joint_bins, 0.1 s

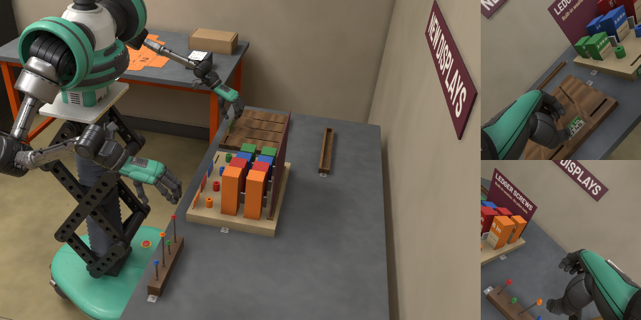R joints -17 38 41 119 66 -71 -20, 402 -444 1053, 24 5 -97, 95 20 25, 65, tips 15 6 125, 21 87 126, 4 87 125, -12 87 122, -27 89 109. L joints -28 51 5 114 40 -33 6, 401 348 863, 18 0 -98, -96 23 -18, 24, tips 15 -27 124, 21 -67 125, 4 -66 125, -12 -67 121, -28 -69 109. Torso joints 361. Base. Camera 764 -1321 1804, -15 81 -56, 97 22 5

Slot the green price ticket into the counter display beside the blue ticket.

128 128 128 128 128 128 128 175 128 128 128 128 128 128 128 128 128 128 128 128 128 128 128 130 127 124 124 127 131 126 40 128 128 128 128 128 128 128 128 128 128 128 128 128 129 128 128 128 128 128
